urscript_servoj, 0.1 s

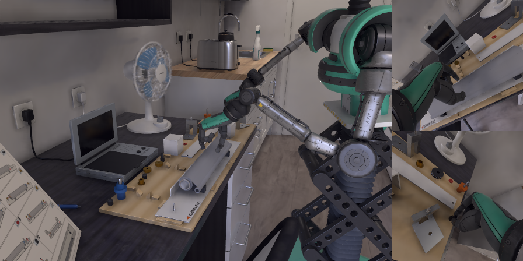R joints 24 93 -56 114 32 -34 73, 408 -430 44, -1 0 -100, 97 -24 -1, 0, tips 15 34 124, 16 55 125, 6 44 71, -10 40 63, -21 40 57. L joints 9 14 -18 120 8 -77 10, 479 119 102, 10 -1 -100, -97 24 -10, 21, tips 15 -22 124, 16 -72 126, 6 -43 74, -10 -41 66, -22 -39 59. Torso joints 268. Base. Camera 423 1130 511, 10 -94 -33, -99 -10 0
servoj([0.4148, 1.6265, -0.9689, 1.9969, 0.5561, -0.5909, 1.2783]) # right
rq_move(255) # right
set_thumb([0.015, 0.034, 0.124]) # right
set_index([0.016, 0.055, 0.125]) # right
set_middle([0.006, 0.044, 0.071]) # right
set_ring([-0.010, 0.040, 0.063]) # right
set_little([-0.021, 0.040, 0.057]) # right
servoj([0.1654, 0.2411, -0.3069, 2.0966, 0.1398, -1.3389, 0.1732]) # left
rq_move(200) # left
set_thumb([0.015, -0.022, 0.124]) # left
set_index([0.016, -0.072, 0.126]) # left
set_middle([0.006, -0.043, 0.074]) # left
set_ring([-0.010, -0.041, 0.066]) # left
set_little([-0.022, -0.039, 0.059]) # left
set_torso([0.268])
set_base([0.000, 0.000, 0.0000])

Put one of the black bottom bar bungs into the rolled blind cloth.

set_thumb([0.016, 0.045, 0.121]) # right
set_index([0.018, 0.042, 0.121]) # right
set_middle([0.006, 0.044, 0.069]) # right
set_ring([-0.010, 0.040, 0.060]) # right
set_little([-0.021, 0.040, 0.055]) # right
rq_move(214) # left
set_thumb([0.015, -0.027, 0.123]) # left
set_index([0.016, -0.066, 0.124]) # left
set_middle([0.006, -0.044, 0.074]) # left
set_ring([-0.010, -0.041, 0.065]) # left
set_little([-0.022, -0.040, 0.059]) # left
